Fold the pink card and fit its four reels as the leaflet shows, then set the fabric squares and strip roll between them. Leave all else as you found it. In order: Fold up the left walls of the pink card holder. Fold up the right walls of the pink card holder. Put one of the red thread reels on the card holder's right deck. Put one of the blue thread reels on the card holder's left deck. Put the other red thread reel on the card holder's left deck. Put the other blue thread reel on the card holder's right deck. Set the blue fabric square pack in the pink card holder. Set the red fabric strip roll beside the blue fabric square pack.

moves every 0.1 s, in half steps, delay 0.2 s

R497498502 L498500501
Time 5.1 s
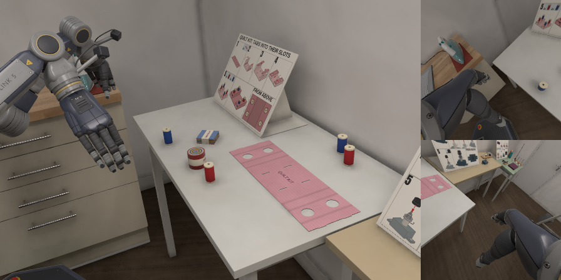C528 R436595431509598517561508421096t515488623i521606624m504606625r487607622l472604602e378570380 L407602547514599490513488402096t515512623i521394624m504394625r487393622l472396602e351593487

hold
L498496504
R498498501 L501494504500500497500
L502490503502500496500
L504486505504498495500e506506508
L506484505504498492500e507508513
L509482506503498490500e508506511
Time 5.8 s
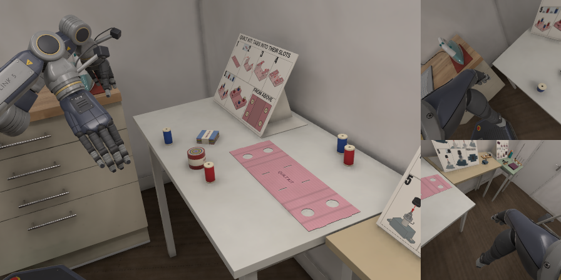C528 R437595431509598517561508421096t515488623i521606624m504606625r487607622l472604602e378570380 L408600548516598492513489401096t515512623i521394624m504394625r487393622l472396602e352593488

L509476506503498490500e511504512
L509474506505498489500e511506515
L512472506506498488500e511506515
L512468506508498487500e512508516
L514466505508498487500e513508518
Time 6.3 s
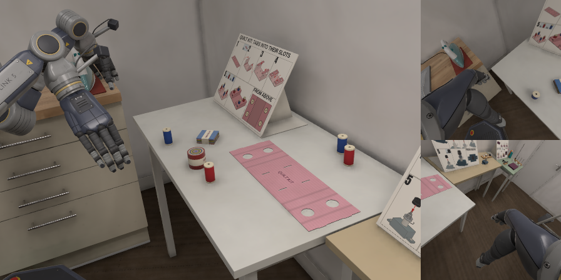C528 R437595431509598517561508421096t515488623i521606624m504606625r487607622l472604602e378570380 L412594549525597497514493401096t515512623i521394624m504394625r487393622l472396602e354595491

L515462504508498484500e512508521
L515460504510500483500e514510522
L512460503510500483500e513512525
L513458501510500483500e514510527
L512456499512500482500e514510529
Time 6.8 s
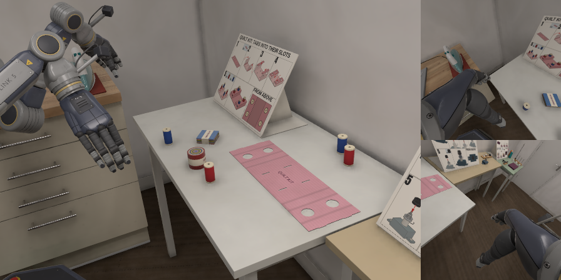C528 R437595431509598517561508421096t515488623i521606624m504606625r487607622l472604602e378570380 L417582550540591506515500401096t515512623i521394624m504394625r487393622l472396602e358598497

L512456496512500482500e515512531
L510456497514502482500e515512534
L508458497514504482500e514512537
L505458496516504484500e515512541
L502458499517506486500e517512544
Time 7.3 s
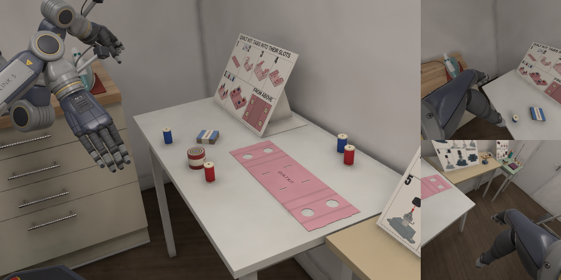C528 R437595431509598517561508421096t515488623i521606624m504606625r487607622l472604602e378570380 L421571549554583516514510401096t515512623i521394624m504394625r487393622l472396602e362601506

L497458502518508484500e515512548
L494460505521510488500e513512552
L489462505523512491500e512512558
L485464506525514494500e511512563
L480468507529516496500e506512567
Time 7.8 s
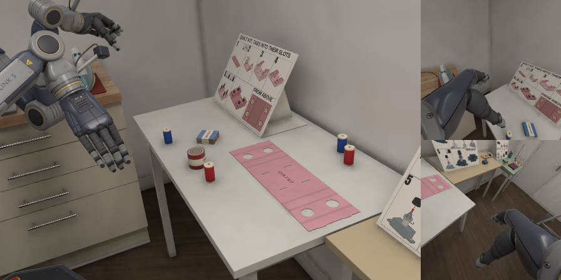C528 R437595431509598517561508421096t515488623i521606624m504606625r487607622l472604602e378570380 L421560550565572526509527404096t515512623i521394624m504394625r487393622l472396602e366604519

L477474506532518499500e501514570
L474482504532520504500e497512571
L472488503535520507500e493512572
L473496497537520510500e488512573
L475504493537522513500e484510571
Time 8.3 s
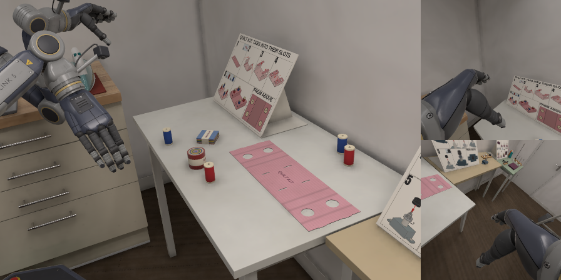C528 R437595431509598517561508421096t515488623i521606624m504606625r487607622l472604602e378570380 L415553551569563535492555417096t515512623i521394624m504394625r487393622l472396602e366607539

L479510491535522514500e481506570
L486516488535520514500e480504568
L497520482534518513500e481500566
L509522479531516509500e482494564
L522524479532514507500e484486566
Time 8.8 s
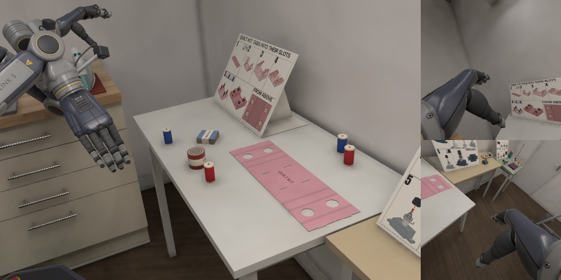C528 R436595431509598517561508421096t515488623i521606624m504606625r487607622l472604602e378570380 L412556547569558543470577444096t515512623i521394624m504394625r487393622l472396602e361609557

L530524483531512502500e485480568
L529520489532510499500e483474569
L523512498536510496500e478468572
L510500507544510493500e472462577
L494486512552508490500e464456583
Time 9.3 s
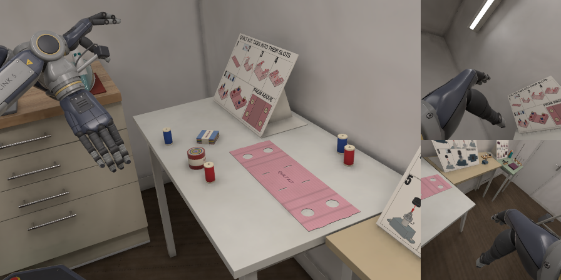C528 R437595431509598517561508421096t515488623i521606624m504606625r487607622l472604602e378570380 L419561544573544553464590475096t515512623i521394624m504394625r487393622l472396602e356602576

L475472510561508488500e454450583
L457468506569508490500
L446472497571508493500e430444577
L441478483571512493500e421442569
L444484464570520494500e417444560
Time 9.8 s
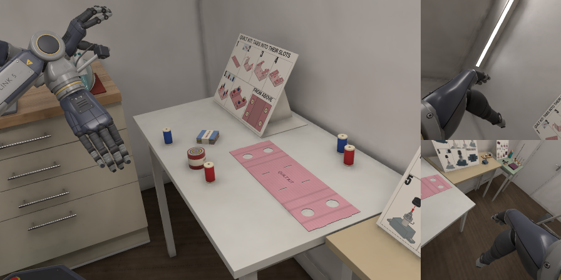C528 R437595431509598517561508421096t515488623i521606624m504606625r487607622l472604602e378570380 L412554546580501561473590533096t515512623i521394624m504394625r487393622l472396602e342588599

L461492442558532495500e424456542
L481500425543542498500e446472524
L495506417531548502500e468484511
L503510419522548506500e484496504
L509512424517546510500e496504501
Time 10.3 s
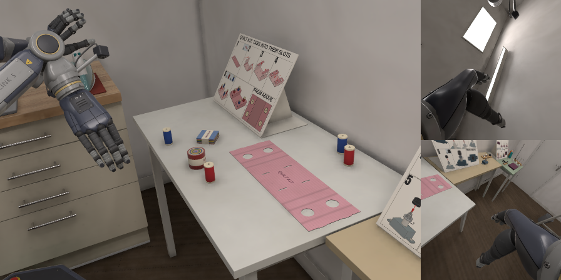C528 R436595431509598517561508421096t515488623i521606624m504606625r487607622l472604602e378570380 L404552528593475527495563577096t515512623i521394624m504394625r487393622l472396602e325579609

L511518433515544514500e500508497
L511522440514542519500e502508496
L511526450514538522500e505510494
L512532459513532525500e508512494
L513536471515526528500e508512494
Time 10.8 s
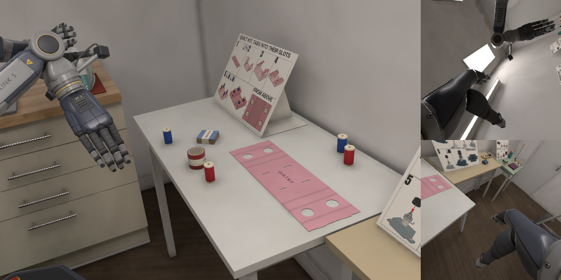C528 R437595431509598517561508421096t515488623i521606624m504606625r487607622l472604602e378570380 L408559509598489486518552584096t515512623i521394624m504394625r487393622l472396602e325581608

L512538479515522531500e508510494
L512540489515516531500e509510496
L510540497515512534500e509508496
L508540504515510534500e506510495
L511542515515504534500e505512494
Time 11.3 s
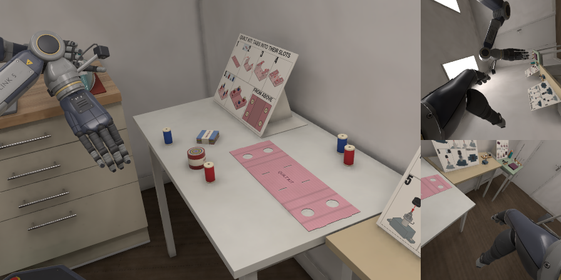C528 R437595431509598517561508421096t515488623i521606624m504606625r487607622l472604602e378570380 L411571504593521468520545587096t515512623i521394624m504394625r487393622l472396602e326584606

L506540518513502535500e507512493
L506538525513498535500e506508495
L505534528512496533500e506506498
L503532532511494532500e506508495
L500530534509492530500e505508494
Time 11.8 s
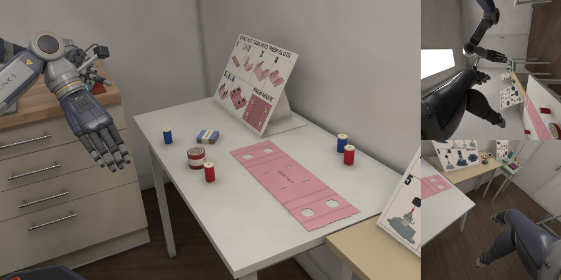C528 R437595431509598517561508421096t515488623i521606624m504606625r487607622l472604602e378570380 L414584510580553472506538592096t515512623i521394624m504394625r487393622l472396602e328586605

L499528536509490530500e505506496
L499526536508490529500e506504495
L497522534507488527500e506504495
L496520535509488526500e506504495
L495518534508488524500e508502497
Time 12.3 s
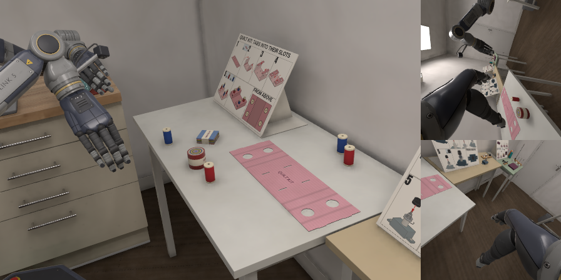C528 R437595431509598517561508421096t515488623i521606624m504606625r487607622l472604602e378570380 L413592520564575484488530595096t515512623i521394624m504394625r487393622l472396602e328588604

L493514532505488521500e505504496
L492512530504490519500e505506496
L492512526504490519500e505504496
L492510523504490516500e506502498
L494506522505490514500e504502499
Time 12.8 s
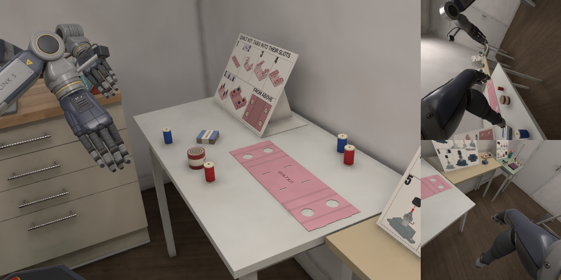C528 R437595431509598517561508421096t515488623i521606624m504606625r487607622l472604602e378570380 L411597529548587494473521594096t515512623i521394624m504394625r487393622l472396602e329590603

L494504519504492512500e504502499
L493504515501494509500e502502499
L494504512500494507500e502502499
L494502509502496506500e502500499
L495500506502498503500e503500498
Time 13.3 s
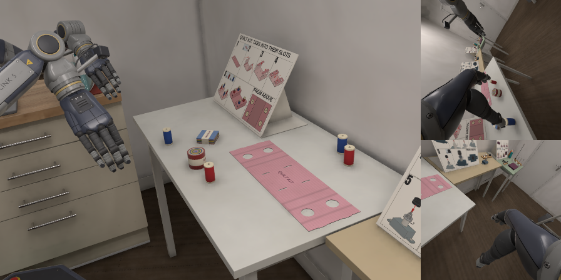C528 R437595431509598517561508421096t515488623i521606624m504606625r487607622l472604602e378570380 L410599534539592499464516592096t515512623i521394624m504394625r487393622l472396602e329591602

L497500502e502502499
Le503498500
hold
hold
hold
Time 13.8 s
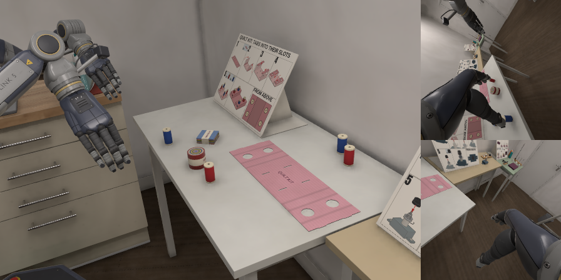C528 R437595431509598517561508421096t515488623i521606624m504606625r487607622l472604602e378570380 L409599535538593500463515592096t515512623i521394624m504394625r487393622l472396602e330590602

hold
L496498501
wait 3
B501499500
B506497502
B514493505
B521489508
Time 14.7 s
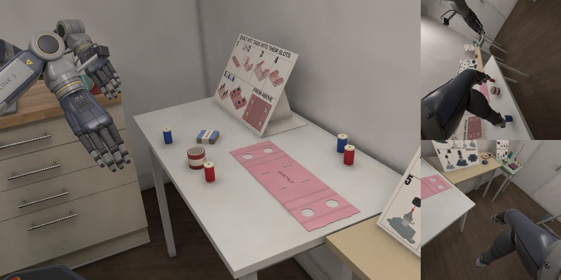C528 R437595431510598517561508421096t515488623i521606624m504606625r487607622l472604602e379570380 L409599535538593500463515592096t515512623i521394624m504394625r487393622l472396602e330590602

B528485510
B535482512
B541479514
B546476516
B550474517
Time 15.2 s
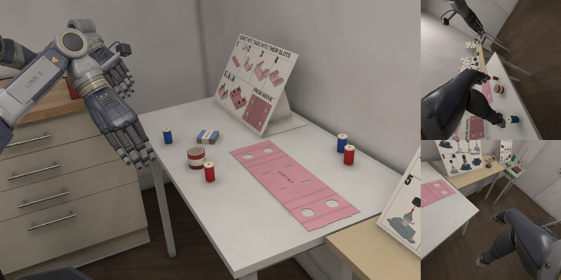C528 R455595431509598517564508423096t515488623i521606624m504606625r487607622l472604602e401570378 L423599534538593502460515590096t515512623i521394624m504394625r487393622l472396602e343590597

B554472519
B557471520
B559470520
B559470520
B559470521
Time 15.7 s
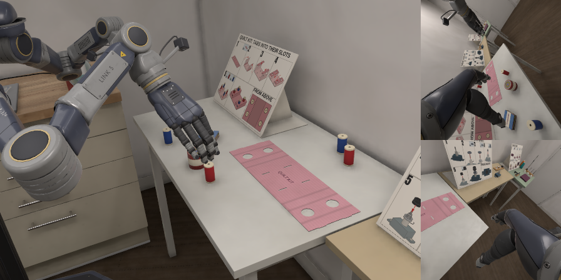C528 R489595432508598518569508428096t515488623i521606624m504606625r487607622l472604602e441570375 L451599532538593505453515587096t515512623i521394624m504394625r487393622l472396602e367590590

B558470520
B556471519
B553473518
B548475517
B543477515
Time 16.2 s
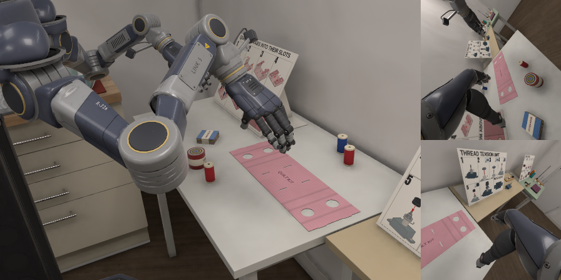C528 R527595435506598518574508434096t515488623i521606624m504606625r487607622l472604602e482570375 L481599533537593507447514583096t515512623i521394624m504394625r487393622l472396602e392590584

B538480513
B532483511
B525487509
B518491507
B511495504
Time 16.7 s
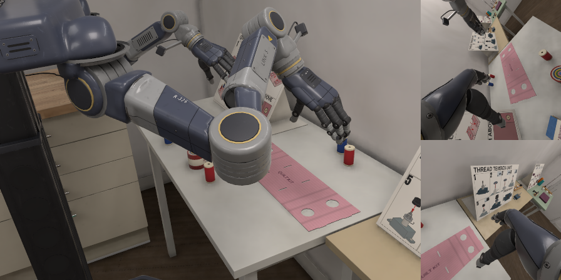C528 R552595439505598519578508437096t515488623i521606624m504606625r487607622l472604602e508570377 L501599534536593509443514581096t515512623i521394624m504394625r487393622l472396602e408590581

hold
hold
hold
hold
hold
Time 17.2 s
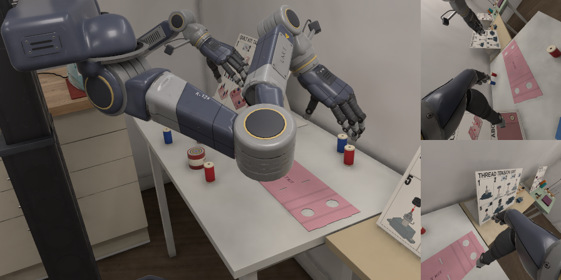C528 R556595441505598519578508438096t515488623i521606624m504606625r487607622l472604602e512570377 L504599535537593510442515580096t515512623i521394624m504394625r487393622l472396602e411590581

hold
hold
hold
hold
Lm500503500
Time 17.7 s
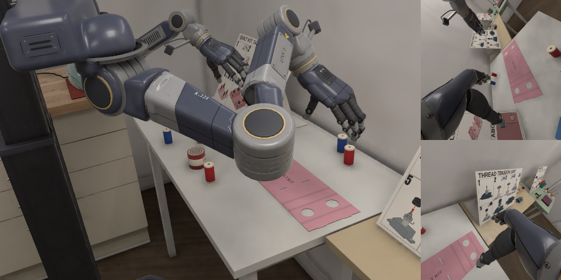C528 R556595441505598519578508438096t515488623i521606624m504606625r487607622l472604602e512570377 L505599535537593510442515580096t515512623i521394624m504394625r487393622l472396602e411590581

Li498500500m500520498r500513502l500503502
Li496500500m500547483r500540494l502524507
Li495500500m502555459r502561468l506556494
Lm503538455r503550450l507560465
Li498500500m502514469r502523455l504536454
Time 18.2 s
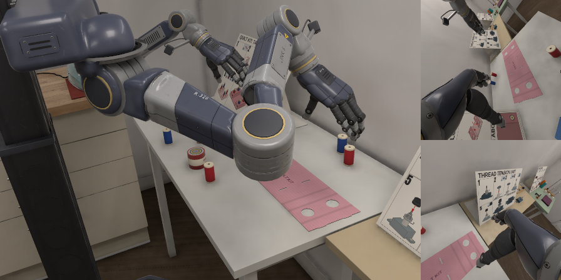C528 R556595441505598519578508438096t515488623i521606624m504606625r487607622l472604602e512570377 L504599535537593510442515580084t515512623i518395624m504431615r487424620l473413609e411590581

Lr501504476l501507468
Lm500500496l500499487
Rt500501501i500499501m500498500r500498500l500499501 Lt500499500i500502500r500499497l501499495
R498502501499484498500t500510501i500490501m500490500r500490500l500493504e492488481 L502508499500502503500t500490501i500510501
R497508502498464497500t500512501i500487501m500488500r500488500l500492504e480480465 L505522496498504504500t500486501i500513501
